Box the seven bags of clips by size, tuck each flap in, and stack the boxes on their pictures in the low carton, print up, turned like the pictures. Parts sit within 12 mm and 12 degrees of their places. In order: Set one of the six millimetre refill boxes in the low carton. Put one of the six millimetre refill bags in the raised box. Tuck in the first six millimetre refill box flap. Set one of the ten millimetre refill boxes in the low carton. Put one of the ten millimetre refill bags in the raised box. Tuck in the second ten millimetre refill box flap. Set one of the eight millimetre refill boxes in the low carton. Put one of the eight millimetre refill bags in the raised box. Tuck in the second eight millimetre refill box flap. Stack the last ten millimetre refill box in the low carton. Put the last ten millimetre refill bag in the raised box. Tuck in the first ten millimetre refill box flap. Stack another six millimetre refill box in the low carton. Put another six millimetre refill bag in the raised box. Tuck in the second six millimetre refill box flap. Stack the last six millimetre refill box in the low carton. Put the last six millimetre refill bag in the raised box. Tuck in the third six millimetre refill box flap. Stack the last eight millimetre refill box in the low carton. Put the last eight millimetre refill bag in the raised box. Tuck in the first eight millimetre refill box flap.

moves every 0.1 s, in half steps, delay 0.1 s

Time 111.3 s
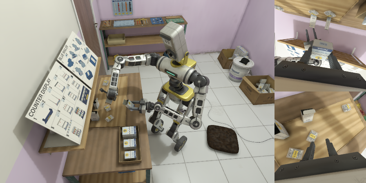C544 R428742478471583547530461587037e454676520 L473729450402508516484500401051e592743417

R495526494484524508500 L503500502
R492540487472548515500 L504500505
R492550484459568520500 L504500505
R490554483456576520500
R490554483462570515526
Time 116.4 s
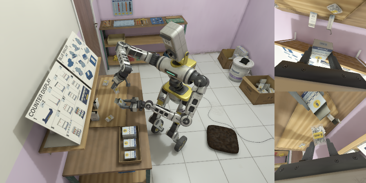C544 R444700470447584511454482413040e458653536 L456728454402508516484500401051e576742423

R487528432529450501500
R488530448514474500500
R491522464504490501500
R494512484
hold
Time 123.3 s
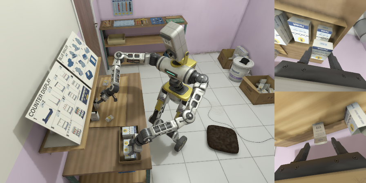C544 R404747484428568512483500401072e451679542 L474753370448585496507500400051e568706402

R467532506 L501536498501500496500
R457544506500498500500 L500548500
R457542506 L500548500
R469530505 L502538501
R482516502 L499520502
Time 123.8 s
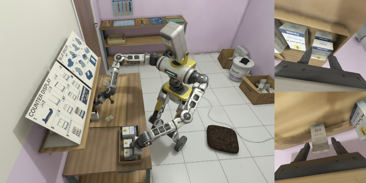C544 R394756485428568511485500401072e450684540 L474764370449586497507500400051e566710405

R492506501
L501502498
hold
R500500500500500500477 L500500500500500500513
hold
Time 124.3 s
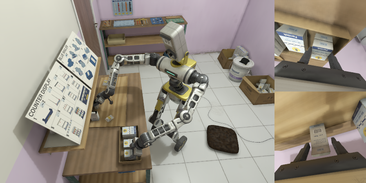C544 R393757486428568511485500401072e450684540 L474765370449586497507500400051e565710405

hold
hold
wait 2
R516494502 L509486501
R535486503e500484510 L518470503e533488474
R565472505e502476518 L527454507e545486468
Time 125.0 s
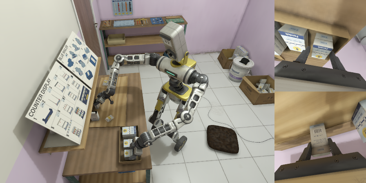C544 R396756486428568511485500401052e450683541 L475762370449586496507500400064e569709402

R587466505496502499500e502476528 L531444519500500500508e554488469
R584470503468514490500 L529440552
R570478498442528478500 L526440587500502500500
R555486495429538469500 L520446610503512507500
R543490491425544464500 L515448621503524517500
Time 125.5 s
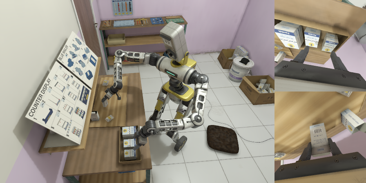C544 R416749486438579496466469411052e452681556 L483746387447585498504500400072e583708396

R539492491428546459500 L509450629504542530500
R537490489435546454500 L502450636504556542500e551524497
R538490488441548448500 L496452637502560553500
R536490487444550444500 L493454637500556556500
R538488488450550440500 L485456639497552559500
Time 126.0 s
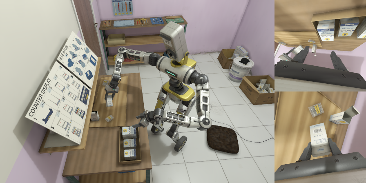C544 R426746483468589466417457464052e457684571 L483733423425559529460493409072e595715396

R538486488455550436500 L475460636495548563500
R538486485462548432500 L459470628494540560500
R538486485468546428500 L444482614496532554500
R536484484473546424500e505498511 L435500589499518533500e462532529
R537482482478544421500 L433512560499506512500e432518538
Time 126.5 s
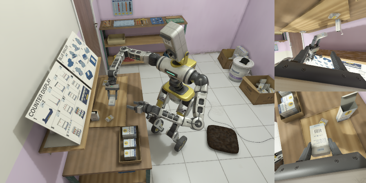C544 R436742479504582443402515515052e460685577 L471727455418522553442465426072e585728405

R537480482485542418500 L443512538499502502500e442512533
R537482482490538417500 L462512527
R537478479497532414500 L480506511
R535478478501528412500
R531478478506526411500
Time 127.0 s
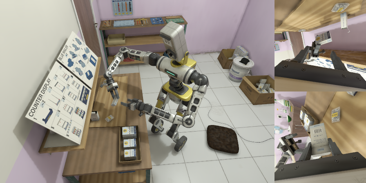C544 R446737474539560430452578540052e458687574 L462729461419522554442464427072e575730411

R531478478512522410500
R529478479515516410500
R529478479519510411500
R527476480526504411500e483512448
R528474481530498413500e485512448
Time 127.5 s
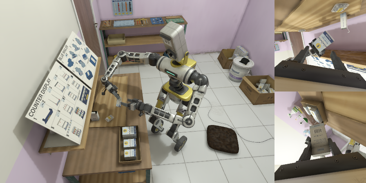C544 R453731469564530429522581555052e455691566 L462729461419522554442464427072e575730411

R528474481529494418500e489516450
R532476483528490426500
R530478485521492449500
R526482487512494472500
R516490492505496489500
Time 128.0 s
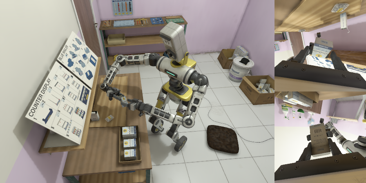C544 R461725464578500437558538572052e452694555 L462729461419522554442464427072e575730411

hold
R500500500
hold
L500500500500500500476
hold
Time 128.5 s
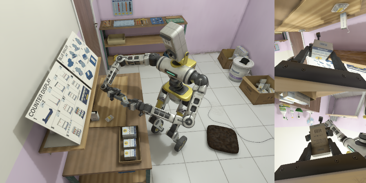C544 R462724463579499438558536573052e452695554 L462729461419522554442464427053e575730411

hold
hold
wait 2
R500500500500500500517
hold
hold
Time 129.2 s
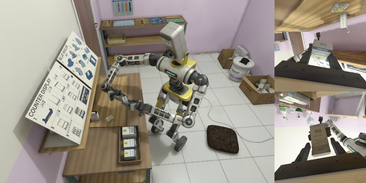C544 R462724463579499439558536573069e452695554 L462729461419522554442464427051e575730411

hold
R493500507
R478500517
R463502528
R448506539
R446518531499502504500 L501492498
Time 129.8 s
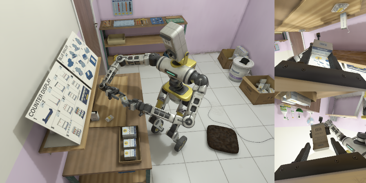C544 R454725469579499438558536573069e452695554 L462729461419522554442464427051e575730411

R458538507497506515500 L504478498
R475548487495512535495 L506452495
R485546480492516560500 L511424491
R488540482492516577500 L518402486503492500500
R489538485494514584500e507462549 L522392479508476496500
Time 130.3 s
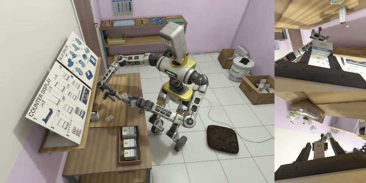C544 R447736467567526430545562565064e453694558 L465714459417522552444465425051e575723406

R489536485496510585500 L524396473513462492500
R488536486502504587500 L529408466521450491500
R485536487508498586500 L531432460525446493500
R482534487513494585500 L536470457523452499500
R484532488518490582500 L536512459522458501500
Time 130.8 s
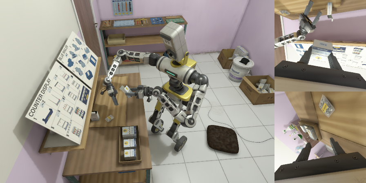C544 R444745464532564430494575565064e454687565 L472693451405521521474480405051e574722406

R485528490521488574500e494452471 L531548463520454502500
R483526493523486568500e493446458 L528568468522452503500
R482526495529482567500e494440439 L527588472519460504500
R481528496536480570500e493458427 L525602476514470505500
R477530494538482564500e491492433 L519600479508482503500
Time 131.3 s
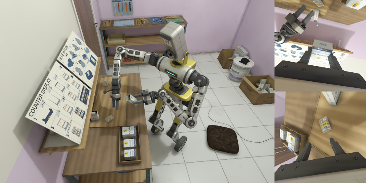C544 R440753462485586451439530573064e453672552 L481713441403518485515500401051e587745421

R475532490535484554500e489526439 L514588488
R476536488525490535500e491540457 L510568493
R482534487e495540477 L506546495
R489524492 L504524498
hold
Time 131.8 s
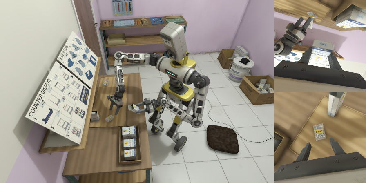C544 R435761459465587465430500571064e451679542 L484729439403518482518501402051e598750426

L500500500
hold
hold
R495514494
R490528490499500502500
R486538485
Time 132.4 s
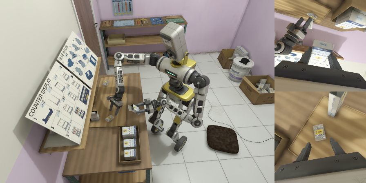C544 R435762458465587465430500571064e451680541 L484729439403518483518501402051e598750426

R486538485
R489528487
R493516495
R497506498
hold
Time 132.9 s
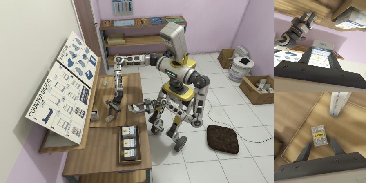C544 R431771455464586464430500571064e451685536 L484729439403518483518501402051e598750426

hold
R500500500500500500474
hold
hold
hold
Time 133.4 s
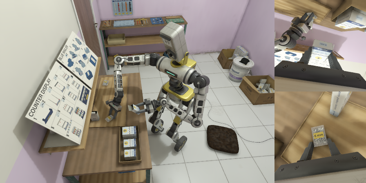C544 R431771455464586464429500571044e451685536 L484729439403518483518501402051e598750426

hold
hold
hold
R500484500 L490500510
R502462501502496501500 L478500521
R502432501510482507500e500470517 L463500535
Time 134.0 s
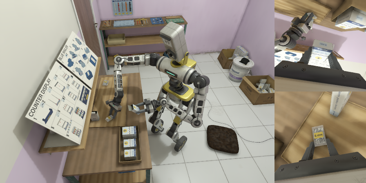C544 R431770455464586464430500571040e451685536 L483729440403518483518501402051e597751427

R502408501520464514500e502460518 L456500542
R504400501532442520500e506444509 L461498538499500502500
R509406501544422528500e510438497 L473500528
R514410500548412529500e511440491 L488500514
R516412502549410527500e513444492
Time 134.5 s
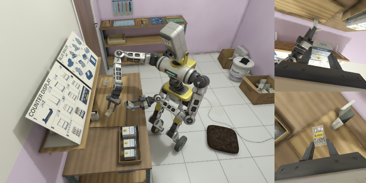C544 R433747455465588469409475534040e452672540 L473729449403517482518500402051e587752434

R519414501549410525500e515448489
R522414501548410522500e517452490 L500500500
R524414500548408519500e518454488
R530416499548408519500
R537418499547408516500 L500500500
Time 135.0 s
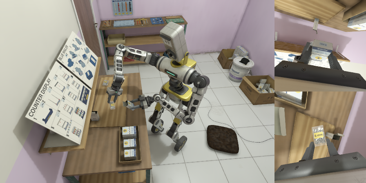C544 R438723456466592481428461443040e456658537 L473729449403517483518500402051e586752435

R544424497547408514500
R550434491545412510500
R555450488541420507500
R553478477531440505500e520478458
R546504466518462503500e516488453
